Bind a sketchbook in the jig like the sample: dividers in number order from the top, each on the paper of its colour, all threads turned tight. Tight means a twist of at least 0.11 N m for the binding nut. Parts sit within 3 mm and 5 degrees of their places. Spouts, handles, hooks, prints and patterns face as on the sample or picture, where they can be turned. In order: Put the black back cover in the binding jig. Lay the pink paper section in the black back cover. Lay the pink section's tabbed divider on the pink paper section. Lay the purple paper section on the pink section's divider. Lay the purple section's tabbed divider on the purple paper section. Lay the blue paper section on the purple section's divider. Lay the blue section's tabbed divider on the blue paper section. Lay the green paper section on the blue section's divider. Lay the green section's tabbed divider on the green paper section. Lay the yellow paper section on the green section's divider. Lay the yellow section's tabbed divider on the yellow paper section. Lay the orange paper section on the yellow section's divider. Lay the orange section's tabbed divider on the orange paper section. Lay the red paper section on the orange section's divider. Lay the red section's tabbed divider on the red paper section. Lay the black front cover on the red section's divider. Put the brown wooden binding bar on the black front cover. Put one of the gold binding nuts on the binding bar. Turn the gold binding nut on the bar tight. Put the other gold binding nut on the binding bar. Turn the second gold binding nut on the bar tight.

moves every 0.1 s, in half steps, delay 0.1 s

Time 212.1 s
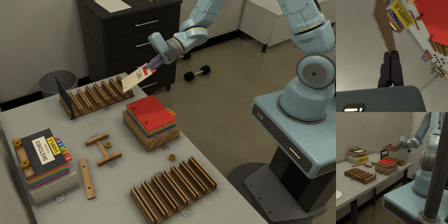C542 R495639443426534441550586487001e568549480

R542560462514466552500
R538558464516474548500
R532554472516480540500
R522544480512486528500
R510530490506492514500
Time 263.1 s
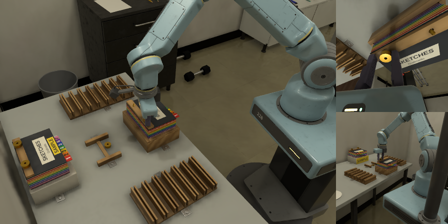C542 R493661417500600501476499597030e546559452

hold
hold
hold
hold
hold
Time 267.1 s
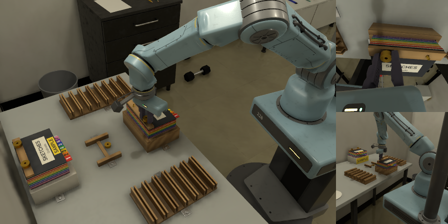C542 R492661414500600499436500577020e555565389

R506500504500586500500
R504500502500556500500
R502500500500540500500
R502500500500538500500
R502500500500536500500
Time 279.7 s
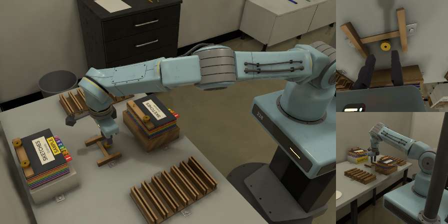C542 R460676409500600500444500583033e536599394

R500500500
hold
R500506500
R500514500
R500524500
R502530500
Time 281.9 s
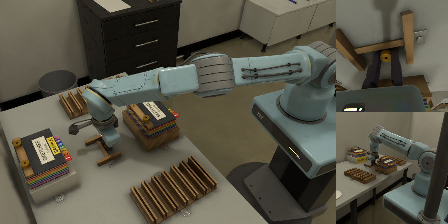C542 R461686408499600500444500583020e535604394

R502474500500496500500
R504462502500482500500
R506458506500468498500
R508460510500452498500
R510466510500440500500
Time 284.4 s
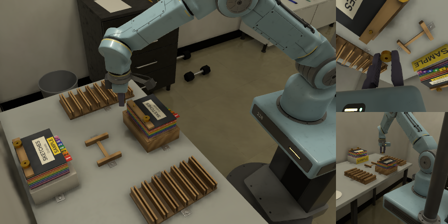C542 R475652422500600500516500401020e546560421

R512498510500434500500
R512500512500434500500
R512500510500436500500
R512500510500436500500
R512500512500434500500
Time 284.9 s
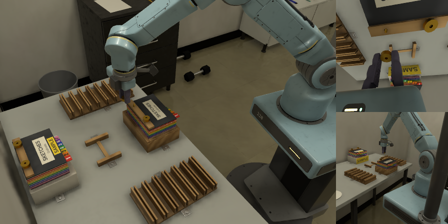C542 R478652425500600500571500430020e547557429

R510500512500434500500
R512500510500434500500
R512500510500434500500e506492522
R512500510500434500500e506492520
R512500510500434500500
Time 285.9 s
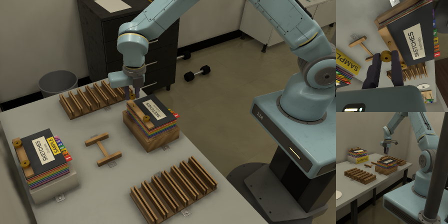C542 R485652431500600501590500545020e549554444

R504514502500484500500
R502510502
R500504502500498500500
hold
hold
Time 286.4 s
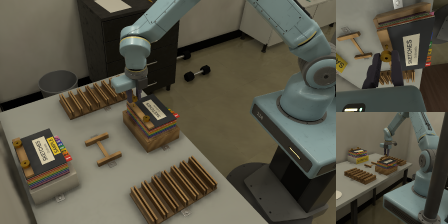C542 R485655432500600501583500555020e549554445

R498506500
R498512500
R498514500498500498500
R500514500
R500512500500500500500
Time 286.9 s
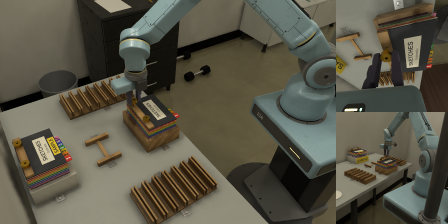C542 R485657432500600500583500555020e547556445

R500510500
R500508500
R500508500
R500506500
R500504500
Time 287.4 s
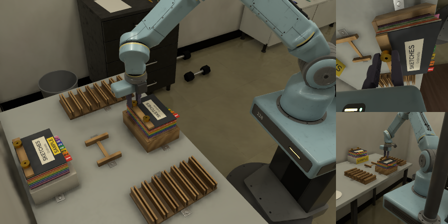C542 R485660432500600500583500555020e546558445

hold
hold
R500502500500516500500
R500500498500536500500
R502500496500558500500
R502500494500578502500
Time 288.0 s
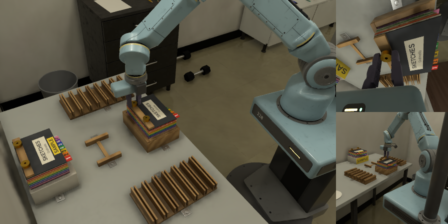C542 R485660431500600500592500539020e547557442

R500500494502594500500
R498500492500604500500
R496500492500610500500
R496500492502612500500
R494500492502610500500
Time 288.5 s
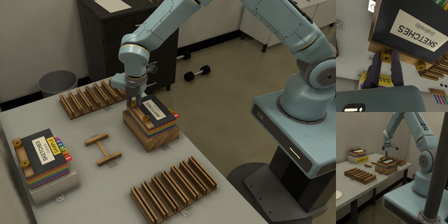C542 R485660429500600500585500448020e547556431

R494500494500606500500
R494500496500578500500
R496500498500550500500
R496500498500538500500
R498500498500536500500
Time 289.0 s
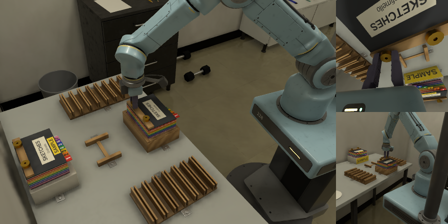C542 R483660428499600500526500403020e547558423

R498500498500536500500
R496500500500542500500
R494500500500568500500
R492500502500596500500
R492500504500608500500
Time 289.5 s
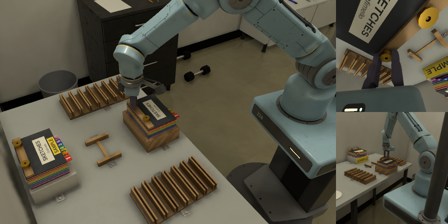C542 R482660427499600500475500403020e546560416

R492500504500610500500e496524454
R494500506500608500500e496524454
R496500508500612500500
R498500508500612500500
R500500508500604500500
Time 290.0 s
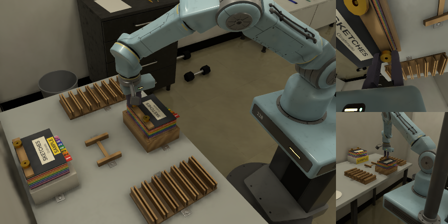C542 R480660429500600500403500474020e545567405

R500500506500578500500
R502500506500552500500
R502500504500540500500
R502500504500536500500
R502500502500536500500
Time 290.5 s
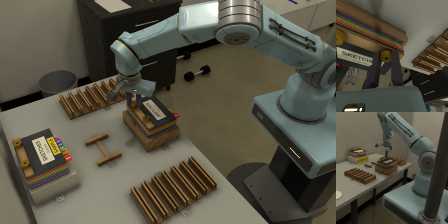C542 R480660430500600500406500534020e545571400

R502500504500542500500
R504500504500568500500
R506500506500594500500
R508500506500608500500
R508500504500610500500
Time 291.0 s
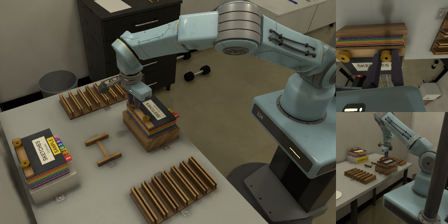C542 R481660431500600499446500584020e545576393

R510500502500612500500
R510500500500610500500e504546458
R510500498500610500500e504548460
R508500496500608500500
R508500496502600500500
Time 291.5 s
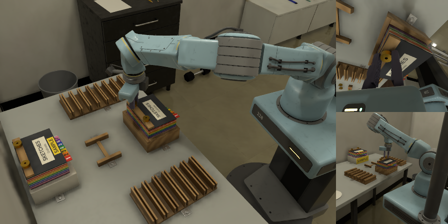C542 R484660431500600499546501589020e545588383

R506500496502586500500
R504500496502566500500e502540478
R502500498502546500500e500546480
R502500498502524500500
hold
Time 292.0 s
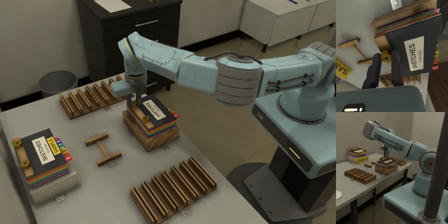C542 R485660430499600499590501543020e546598377

R500500502500500500500
hold
R500500500500500500510
hold
hold
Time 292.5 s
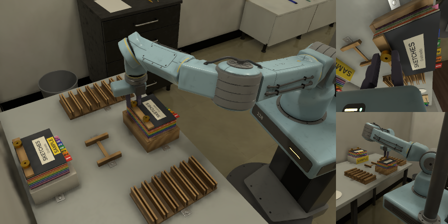C542 R485660430499600500591501542027e546598377

hold
R500500502500496500500
R502500504500484500500
R504500506500466500500
R500500508500444500500e498478512
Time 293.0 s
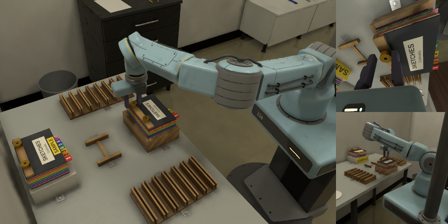C542 R485660430499600500585501553030e546596378

R496500510500424500500e496468520
R492500510500406500500e494460528
R488498506498392500500e494458532
R486500504500390500500e494456536
R486500500500390500500e496456536
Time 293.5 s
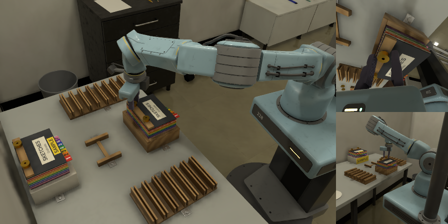C542 R483660433499600499510501599030e545586386

R488498498500388500500e498460534
R486498496500388500500
R488500492500390500500
R490500490500388500500
R492500488500388500500
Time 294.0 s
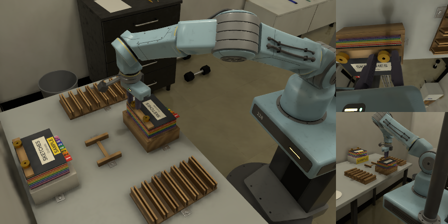C542 R480660431499600499418500557030e544575396

R494500488500388500500
R498500488500390500500
R502498486500388500500
R504498486500388500500
R506500488500390500500
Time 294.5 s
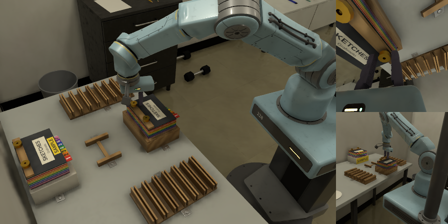C542 R479660428499600499411499455030e545566406

R510500490502390500500e506478528
R512500492502390500500e506478528
R512500492500388500500e504478536
R514500498500388500500
R516500500500390500500
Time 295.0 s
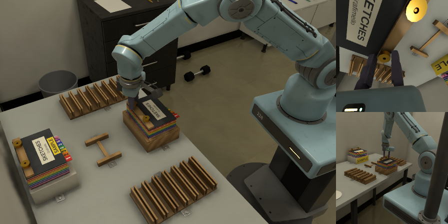C542 R482660426499600500497500400030e547560416

R514500502500390500500
R512500506500388500500
R510500508500388500500
R510500512500390500500
R508500514500388500500
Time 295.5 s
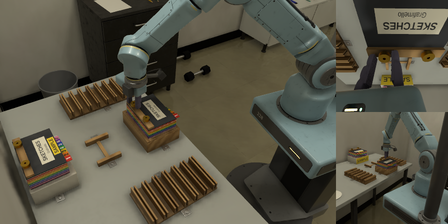C542 R486660428500600500586500449030e547556429

R504500514500390500500
R500500514500388500500
R498500514500390500500e498504540
R496500512500390500500
R494502510500390500500
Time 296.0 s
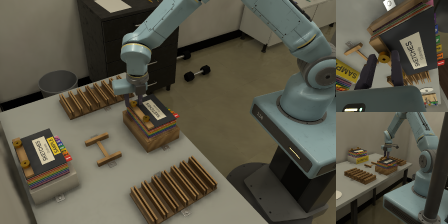C542 R486660432500600501592500540030e547556440

R490502512500390500500
R488500506500398500500
R490500502500414500500
R492500498500434500500
R494500496500454500500e496512526
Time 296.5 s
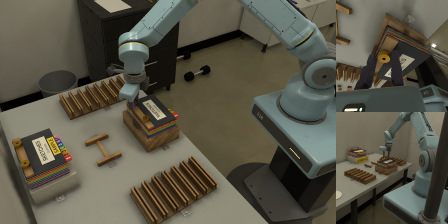C542 R483661434500600501518499598030e546560451

R498500496500478500500
R500500500498494498500
hold
R500500500500500500500
R500500500500500500482
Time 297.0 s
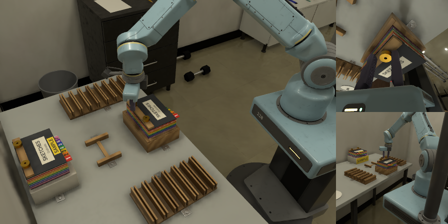C542 R483660433500600501507499600030e545561454

R500500500
hold
hold
hold
hold
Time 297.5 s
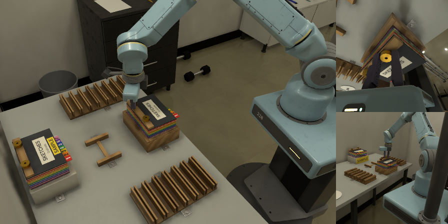C542 R483660433500600500507500600020e545561454

R500500500502504500500
R500500500502518500500
R502500498500534500500
R504500498500556502500
R506500496500576500500
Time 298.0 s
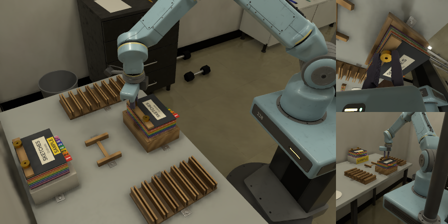C542 R484660433500600501533499594020e546560451

R506500494500594500500
R506500492500606500500
R506500492500612500500
R504500490500612500500
R502500490500612500500
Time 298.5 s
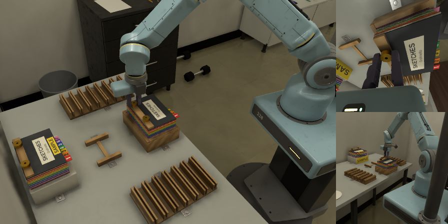C542 R485660431500600500597500524020e547557441

R500500490500612500500
R498500490500612500500
R496500492500612500500
R494500492500610498500
R494500494500612498500
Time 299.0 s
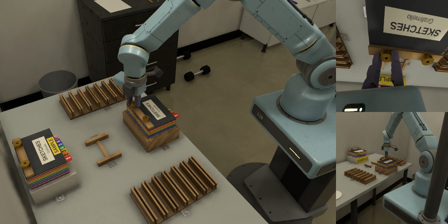C542 R484660428499600500568500427020e547557429

R492500494500612500500
R492500496500612500500
R492500498500612498500
R492500502500610498500
R492500504500612500500
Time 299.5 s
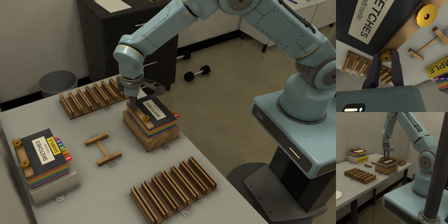C542 R482660428499600500468500405020e546560417

R492500504500614500500
R494500506500610500500
R496500506500610500500
R498500508500612500500
R500500510500612500500
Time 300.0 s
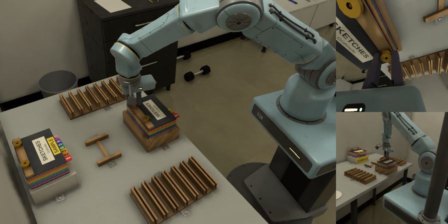C542 R480660429499600500402499483020e545566406

R502500510500612500490
R504500510500612500500e498532458
R506500508500612500500e498534456
R506500508500610500500e500534460
R508500506500610500500
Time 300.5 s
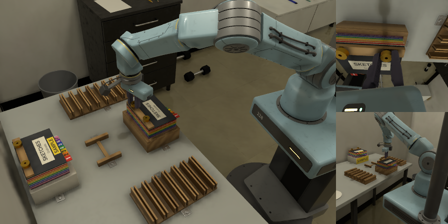C542 R481660431499600499430500571020e545573397

R510500504500612500500
R510502502500612500500
R510502500500612500500
R510502498500612500500
R508500496500610500500
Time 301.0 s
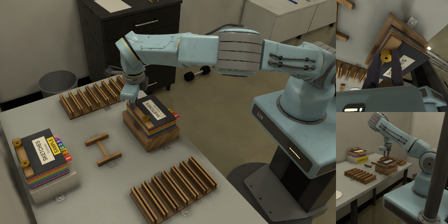C542 R483660431500600499528501596020e545583387

R508500496500600500500
R506500496500586500500
R504502498500566500500e500544478
R502500498500544500500e500550478
R502500498502522500500
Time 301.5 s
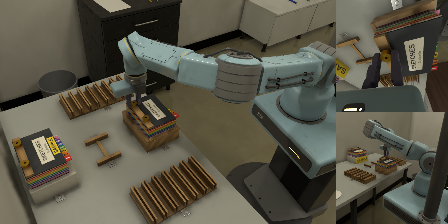C542 R485660430500600499590501544020e546597378

hold
R500500500500502500500
R500500500500500500500
R500500500500500500510
hold
